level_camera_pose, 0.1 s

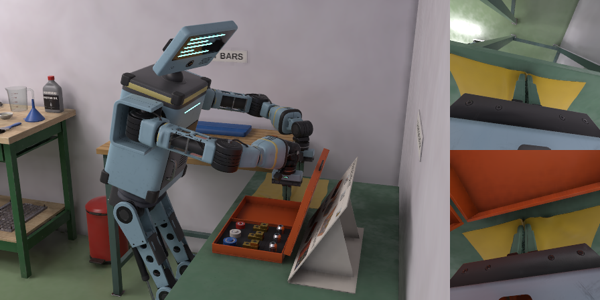R 241 845 1921, 2 100 5, -95 0 31, 3. L 326 845 2184, -2 100 -6, 95 0 -31, 3. Base. Camera 1739, 0 32 95, 100 0 0
R560711730502600505405500531003 L581711796498600494595500469003 B500500500

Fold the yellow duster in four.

R561706730502600505405500531003 L582706796498600494595500469004
